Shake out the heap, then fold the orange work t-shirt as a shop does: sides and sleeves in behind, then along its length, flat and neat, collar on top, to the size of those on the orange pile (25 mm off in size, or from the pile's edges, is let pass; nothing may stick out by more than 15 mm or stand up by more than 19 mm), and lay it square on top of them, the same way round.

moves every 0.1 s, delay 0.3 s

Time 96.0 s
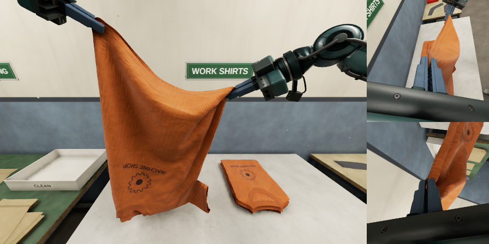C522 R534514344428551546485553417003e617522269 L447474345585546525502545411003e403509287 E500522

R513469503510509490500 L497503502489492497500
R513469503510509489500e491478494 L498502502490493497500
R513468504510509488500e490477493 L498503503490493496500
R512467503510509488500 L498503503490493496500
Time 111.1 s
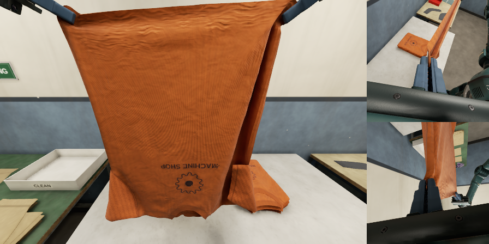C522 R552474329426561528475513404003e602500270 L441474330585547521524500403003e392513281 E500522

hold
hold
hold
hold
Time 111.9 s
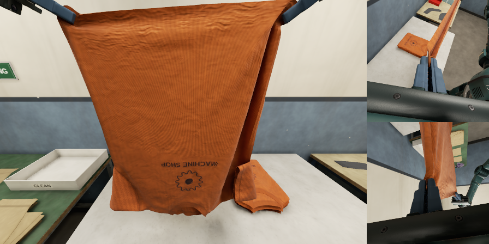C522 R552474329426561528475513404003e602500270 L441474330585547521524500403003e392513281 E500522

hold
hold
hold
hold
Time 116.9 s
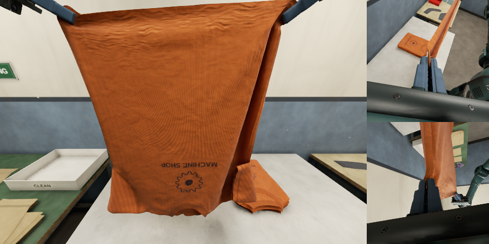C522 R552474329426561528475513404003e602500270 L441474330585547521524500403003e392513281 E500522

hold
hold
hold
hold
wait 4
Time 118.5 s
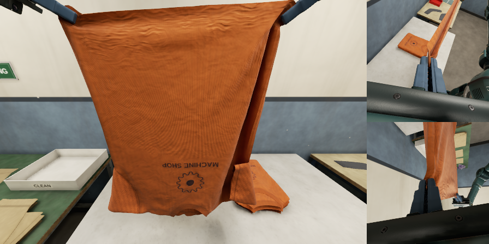C522 R553474331428562530476518405003e601500270 L442474329585547522526500403003e391513281 E500522

R507500519512502492500 L511500499
R507501518511502492500 L511500498500498500500
R506500518511501492500 L511499498500497500500
R506500518511501491500 L511499498500497500500
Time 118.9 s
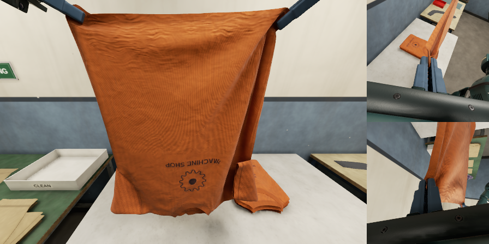C522 R556474338436564542477536409003e599498271 L447474329584547527530501405003e391514281 E500522

R507500518512501491500 L511499498500497500500
R507500518512501492500 L511500499
R507500518511501492500e502499498 L511500499501498500500
R507500518511501492500e501498498 L511500499501497500500
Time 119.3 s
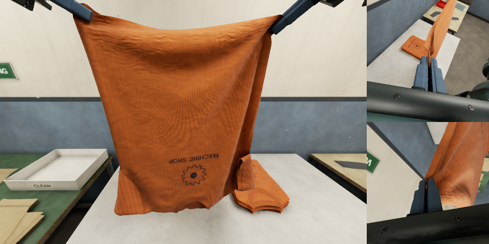C522 R558474346445565553481552417003e598498272 L451473328583547530533500406003e391514281 E500522

R506499517511501492500 L510500498500497500500
R507499518512501492500 L510499498500497500500
R507499518512501492500 L512499498501497500500
R507500518511501492500 L511499499501497500500
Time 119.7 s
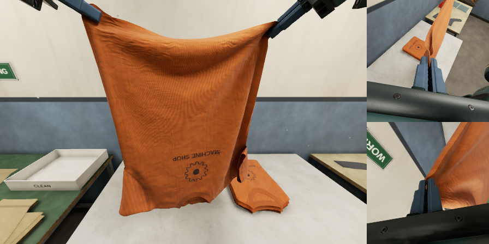C522 R561474353453562563487566426003e598498271 L456474328582547533537501407003e391514281 E500522

R506499518511501492500 L511500498500497500500
R506498518512501492500 L510500499500497500500
R506499518512501492500 L511500498
R507499517511501492500 L511499498500498500500
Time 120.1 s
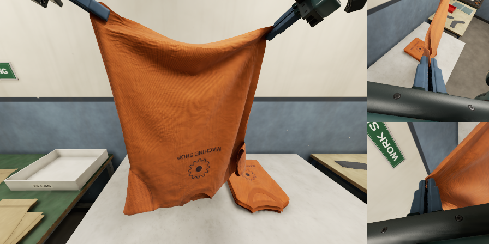C522 R564474361461556573495578438003e599499272 L460473327580547537541502409003e391513281 E500522

R507499517511501492500 L511499498500497500500
R506498517512501493500 L510500499501497500500
R506498517512501493500 L511500499501497500500
R506498517511501492500 L511499499
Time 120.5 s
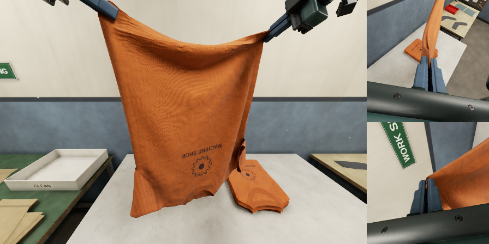C522 R567474368468548582504587451003e600500272 L465473326579547539544502410003e392512281 E500522

R505499514509501493500 L509499498500498500500
R503499510507501495500 L506500499500498500500
R502499505
hold
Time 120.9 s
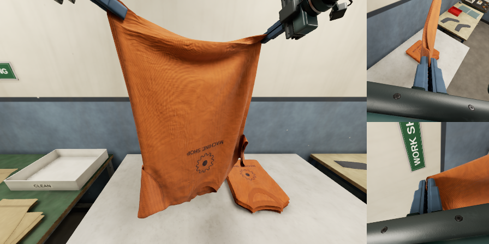C522 R569473375474537589514593465003e601503273 L469473326578547543547503412003e393511281 E500522

hold
hold
hold
B502501508
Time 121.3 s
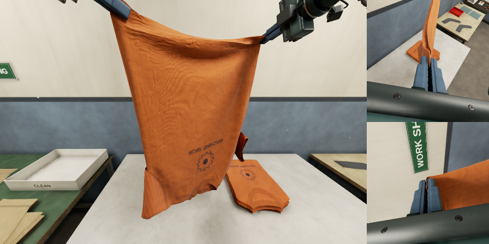C522 R570473377476534591516594469003e602503274 L471473326577547544548503413003e394511281 E500522

L500499499 B504504521
B506506530
B506505526
B504503514
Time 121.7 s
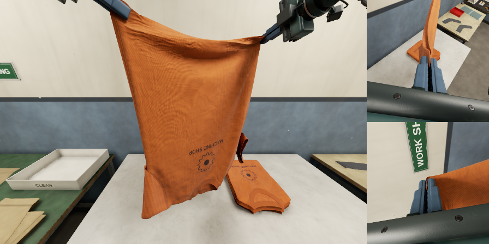C522 R570473377476534591516594469003e602503273 L471473326577547544548503413003e394511282 E500522

hold
B500500501
L501500499 B500500503
B501501506
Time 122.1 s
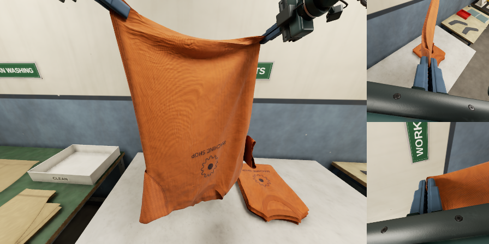C522 R570473377476534591517594469003e602503274 L471473326577546544548502413003e394511281 E500522

B501501507
B502502509
B502502510
B503502512
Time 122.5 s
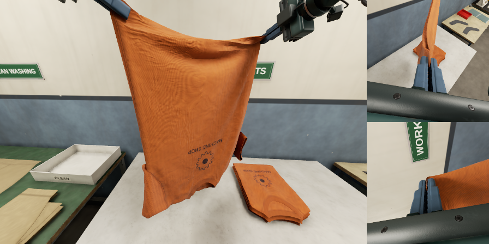C522 R570473377476534591516594469003e602503274 L471473326577547544548503413003e394511281 E500522

B503502513
B503503514
B503503515
B503503515
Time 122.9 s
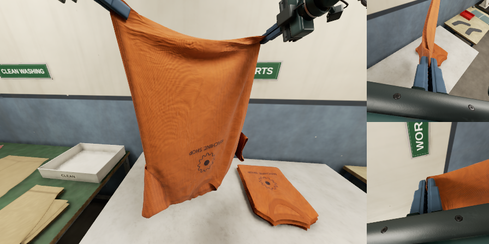C522 R570473377476534591516594469003e602503273 L471473326577547544548503413003e394511281 E500522

B504503516
B504503517
B504503518
B504503518
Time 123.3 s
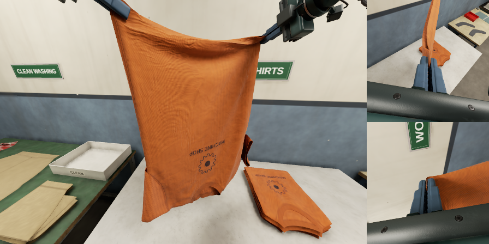C522 R570473377476534591516594469003e602503273 L471473326577547544548503413003e394511281 E500522

B504504518
B504504519
B504504519
B504503519
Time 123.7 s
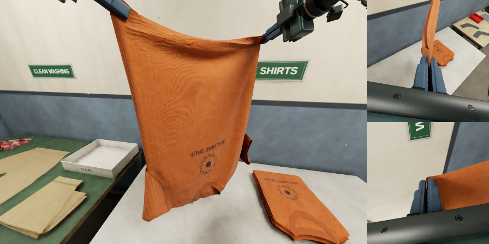C522 R570473377476534591516594469003e602503273 L471473326577547544548503412003e394511281 E500522

B504503518
B503503517
B503503516
B503503516
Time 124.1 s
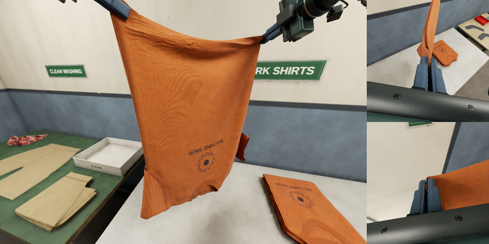C522 R570473377476534591516594469003e602503273 L471473326577547544548502412003e394511282 E500522

B504503516
B503503515
B503503513
B503502512
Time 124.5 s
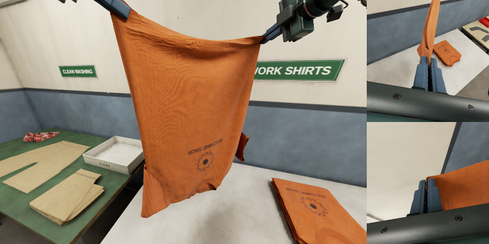C522 R570473377476534591516594469003e602503273 L471473326577547544548503412003e394511282 E500522

B503502511
B502502510
B501502508
B501501506
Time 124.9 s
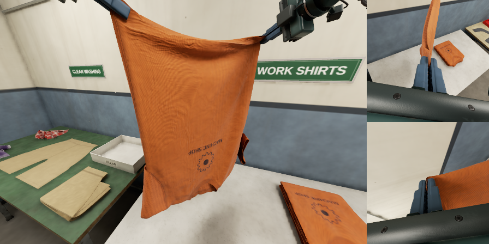C522 R570473377476534591516594469003e602503273 L471473326577547544548503412003e394511281 E500522

B501500505
hold
B501500502
hold
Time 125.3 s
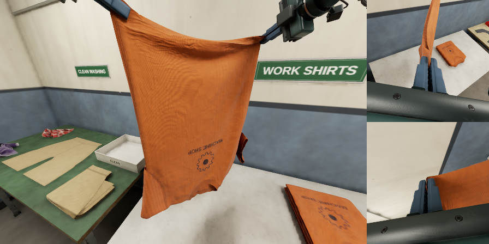C522 R570473377476534591516594469003e602503274 L471473326577547544548503412003e394511281 E500522

hold
hold
hold
hold
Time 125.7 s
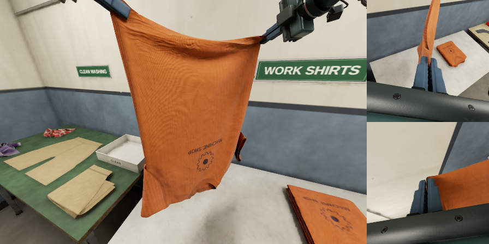C522 R570473377476534591516594469003e602503274 L471473326577547544548503412003e394511281 E500522

hold
hold
hold
hold
